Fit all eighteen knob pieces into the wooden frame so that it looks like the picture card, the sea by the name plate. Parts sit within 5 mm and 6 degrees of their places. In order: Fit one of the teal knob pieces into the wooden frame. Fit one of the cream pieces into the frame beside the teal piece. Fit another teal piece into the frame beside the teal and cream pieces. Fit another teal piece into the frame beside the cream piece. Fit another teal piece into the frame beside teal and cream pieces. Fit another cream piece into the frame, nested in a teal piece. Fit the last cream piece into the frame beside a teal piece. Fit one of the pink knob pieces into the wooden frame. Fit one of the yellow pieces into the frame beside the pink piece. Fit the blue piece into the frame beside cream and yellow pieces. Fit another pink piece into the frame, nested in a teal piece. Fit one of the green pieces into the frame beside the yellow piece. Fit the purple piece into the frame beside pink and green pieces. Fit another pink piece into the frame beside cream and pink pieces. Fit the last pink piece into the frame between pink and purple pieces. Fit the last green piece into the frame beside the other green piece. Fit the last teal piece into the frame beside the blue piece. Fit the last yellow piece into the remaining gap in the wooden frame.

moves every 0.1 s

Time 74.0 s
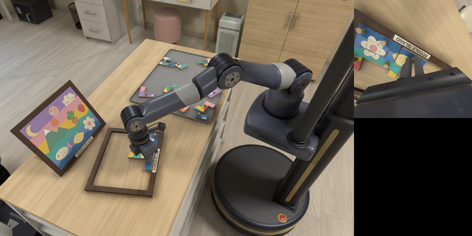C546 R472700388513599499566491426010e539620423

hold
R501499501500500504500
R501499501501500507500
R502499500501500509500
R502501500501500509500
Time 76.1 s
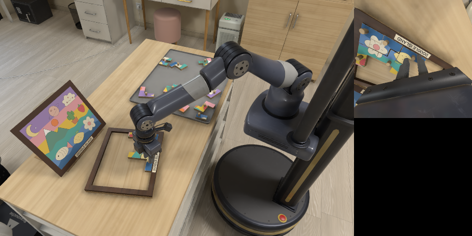C546 R473697388499600500567501426022e544610423

R502476514500498499500
R502479526501497499500
R503487541502495498500
R504493552502494498500
R505497560502493498500
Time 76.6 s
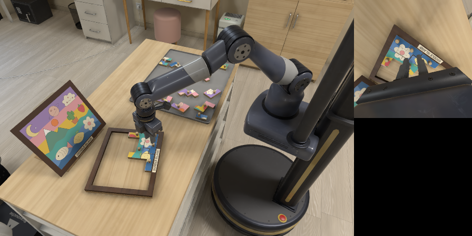C546 R473689408502600503573501432022e546601432

R505499563503493497500
R505500563503493497500
R505499564503492498500
R505498565504492498500
R505499565504493497500
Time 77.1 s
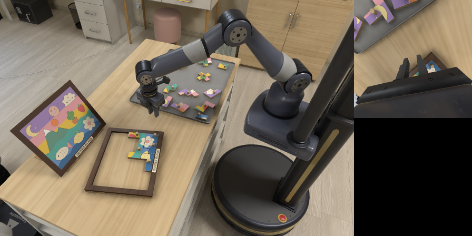C546 R475689443506599509582501443022e547595447

R505500564503493497500
R505499564503492498500
R505498563504492499500
R505499564504493498500
R505499563504493498500
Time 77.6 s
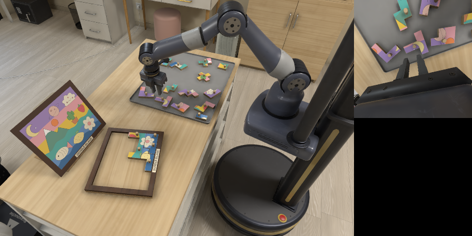C546 R476689479508598516589500455022e547594462

R505499564504492499500
R505499563504492499500
R505500565504493499500
R505500564504493499500
R504498563504492499500
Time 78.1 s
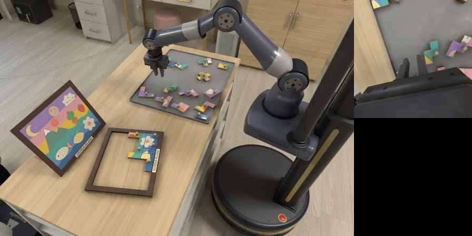C546 R477689514508597524595500469022e547597477

R505499565504492499500
R505499564504493499500
R505500563504493499500
R505501563504492499500
R504505559504493500500
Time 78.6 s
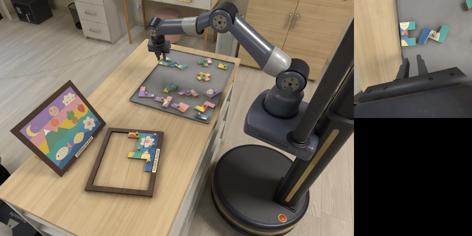C546 R478690549506595531598499483022e547607493

R504509555504494500500
R504513545503495500500
R503514532502496500500
R501510518502497501500
R500506507
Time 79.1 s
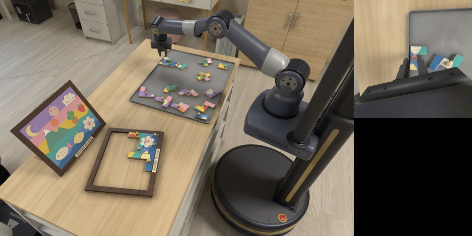C546 R479696568503593536600500490022e546619504

hold
hold
hold
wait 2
R501499498
hold
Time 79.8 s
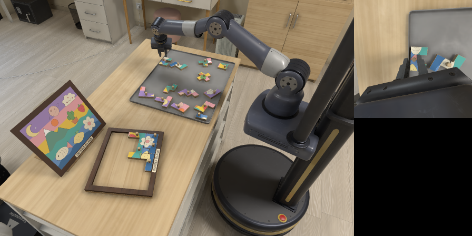C546 R479697568503593536600500490022e546619504

hold
hold
R501504499
R501509498501501500500
R501512499
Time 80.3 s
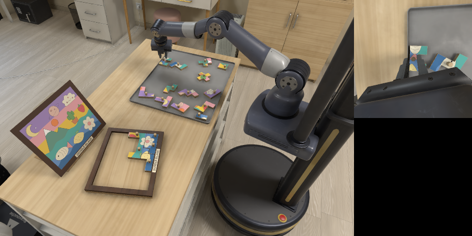C546 R479700567504593536599500490022e546619503

R501512500
R501508500
R501504500
hold
hold
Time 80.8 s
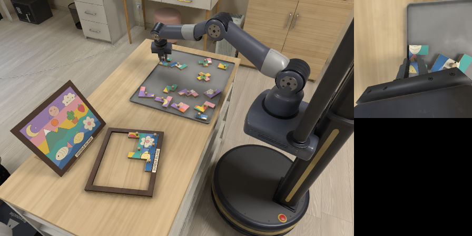C546 R479703567504593537599500489022e545621504

R501499500500500501477
hold
hold
hold
hold
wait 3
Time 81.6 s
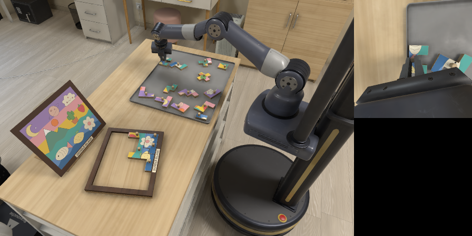C546 R479703567503593537599501489010e545621504

R501495499
R501489499
R501480498500501500500
R500473495500502500500
R499473485500506500500
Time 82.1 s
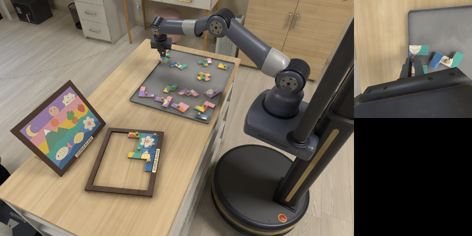C546 R479694565504593537599501487010e546617502

R498477473500512499500
R496485458500518499500
R496493448499523500500
R495497438499527500500
R495499435499528500500
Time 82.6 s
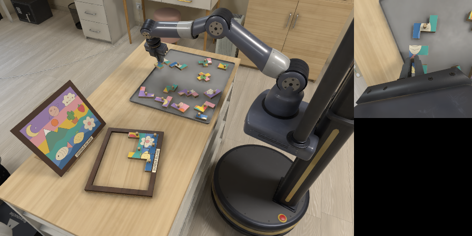C546 R477689538518593531586501449010e543612491

R495500434500528499500
R495500433500529499500
R494500434499529500500
R494500433499529500500
R495499435499529500500
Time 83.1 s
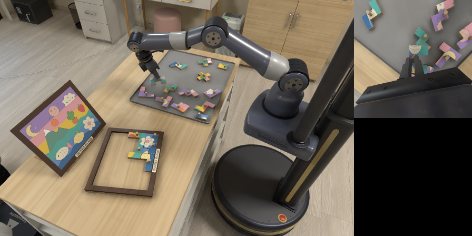C546 R474689502532593518547501412010e537614477

R495499433499529500500
R495500435499528500500
R494500433499529500500
R494499433499530500500
R494499434499529500500
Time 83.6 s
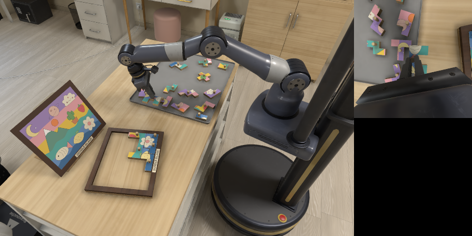C546 R471689465536593498494501400010e533617464

R494500434499529500500
R494500435500529500500
R494499433500529501500
R494499433499529501500
R494499435499529501500
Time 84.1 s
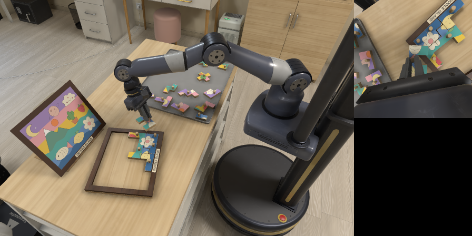C546 R469689429530593480443501418010e533617451

R494499434499529500500
R494499433499529500500
R494501435500529501500
R494503438500528501500
R494505443499525501500
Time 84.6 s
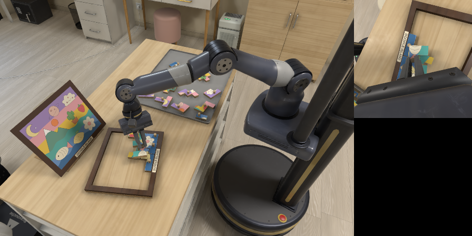C546 R466690394516593468409501458010e536616437

R495508454499520501500
R497508467500515501500
R498506481500509501500
R499504492500504501500
hold
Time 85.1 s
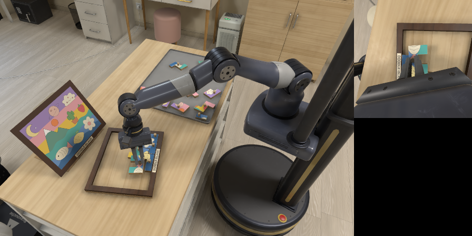C546 R465694381509593466403501477010e537618429

hold
R501499501
hold
hold
hold
R501499501
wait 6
R501497501
R501495501
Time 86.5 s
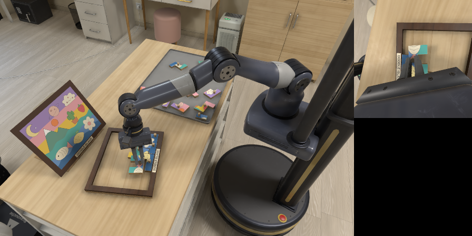C546 R465694381509593466403500477010e537618430

R501492501
R502491501500501500500
R502493501499502500500
R502497500499503500500
R502502500500504500500
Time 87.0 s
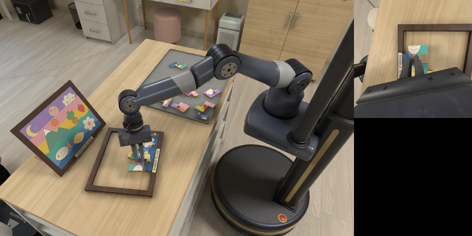C546 R465691381508593465402500479010e538616430

R502506500500504500500
R501506501
R501504501
hold
hold
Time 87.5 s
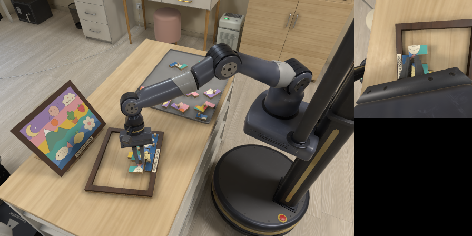C546 R465694381507593464401500483010e538616430

hold
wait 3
R501500501500501500500
R502502501500503501500
R502504500500504501500
R502504500
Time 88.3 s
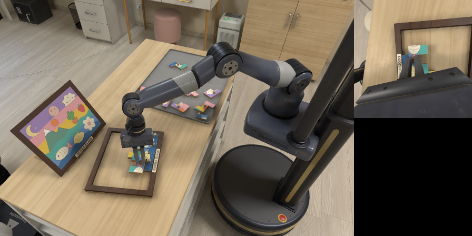C546 R466695381505593464401500486010e539614430

R501504500
R501504501
R501504501
R501504501
R501503500
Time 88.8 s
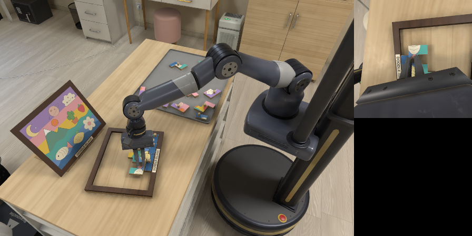C546 R466698381505593464401500487010e538615430

R501502500
R501502500
R501502501
R502503501
R502503501
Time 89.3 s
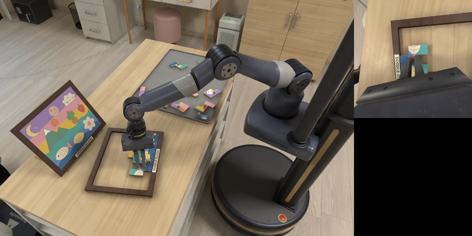C546 R466700381504593464401500487010e538616430

R502503501
R502503501
hold
hold
R501500501500500500513
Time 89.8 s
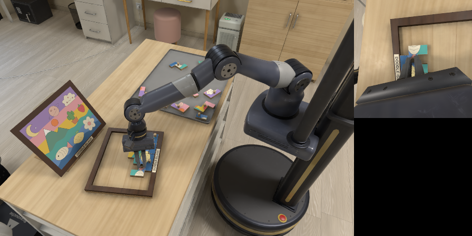C546 R466701382504593464401500487010e538616430

hold
hold
R501499500
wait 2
R501494500
R501488500
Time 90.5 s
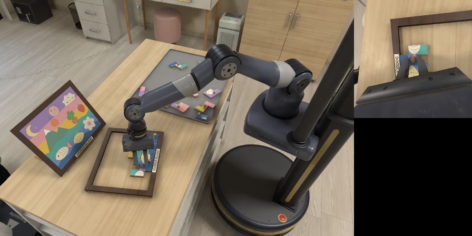C546 R466700382505593464401500487023e538616430

R501479500
R501474500
R501471500
R501471501
R501477501
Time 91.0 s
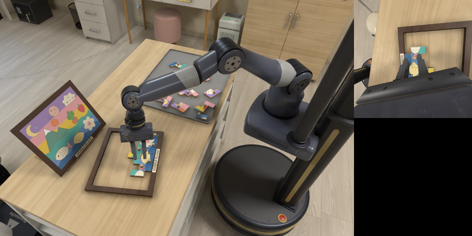C546 R466686382504593464401500487023e540611431

R501486500
R501493500
hold
hold
hold
B499503498
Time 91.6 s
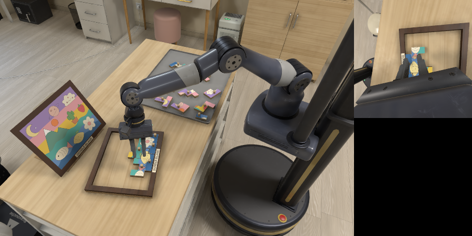C546 R466684382504593464401500487023e541610431

B496513492
B491527484
B487540476
B485549470
B484554467
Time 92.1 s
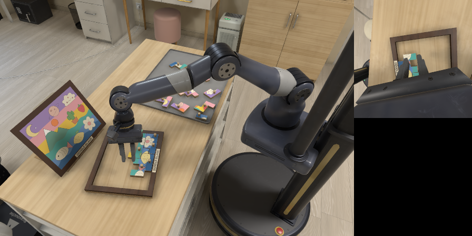C546 R455684376501593464400500495023e535610421

B484556466
B485552468
B486545472
B489535479
B493523486
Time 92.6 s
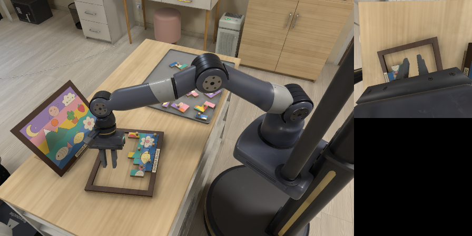C546 R440684370498593464400500505023e524609406

hold
hold
hold
hold
hold
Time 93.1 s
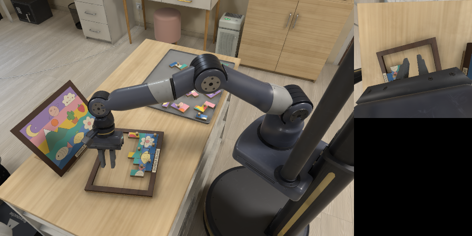C546 R440684370498593464400500506023e523610405

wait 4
R502499501
R504499504500499500500
R511499511501497500500
R519498519501494500500
R528498528501491500500
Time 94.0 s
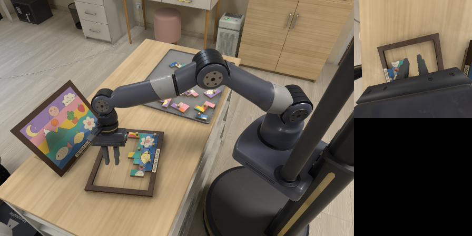C546 R444684375499594465400500501023e525605407

R535499537502488500500
R540499543503486500500
R543499546503486500500
R544499547503485500500
R544499547503485500500
